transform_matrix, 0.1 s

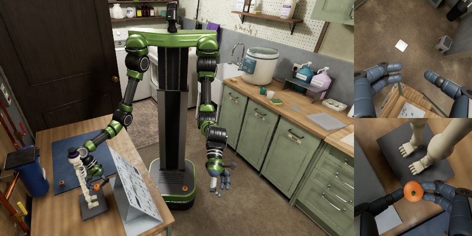R 615 -406 51, 32 2 -95, 11 -99 1, 28, tips 0 -23 129, 12 21 130, -12 22 130. L 843 251 367, 44 30 -85, 82 -52 24, 40, tips 0 29 129, 12 -28 131, -12 -28 130. Base. Camera 1363 72 1069, -83 -2 -55, -4 100 2
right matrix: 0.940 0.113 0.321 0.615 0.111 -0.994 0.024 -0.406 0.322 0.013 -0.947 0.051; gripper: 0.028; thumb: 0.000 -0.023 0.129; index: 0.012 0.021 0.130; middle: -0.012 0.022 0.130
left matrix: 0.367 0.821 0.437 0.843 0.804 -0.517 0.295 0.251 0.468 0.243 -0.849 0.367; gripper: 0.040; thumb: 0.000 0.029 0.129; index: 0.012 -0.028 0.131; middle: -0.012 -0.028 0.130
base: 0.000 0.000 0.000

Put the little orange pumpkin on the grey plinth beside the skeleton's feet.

right matrix: 0.939 0.114 0.323 0.614 0.112 -0.993 0.025 -0.406 0.324 0.013 -0.946 0.048; gripper: 0.013; thumb: 0.000 -0.009 0.123; index: 0.012 0.011 0.126; middle: -0.012 0.010 0.125
left matrix: 0.367 0.821 0.437 0.843 0.804 -0.517 0.295 0.251 0.468 0.243 -0.850 0.367; thumb: 0.000 0.029 0.130; middle: -0.012 -0.028 0.131
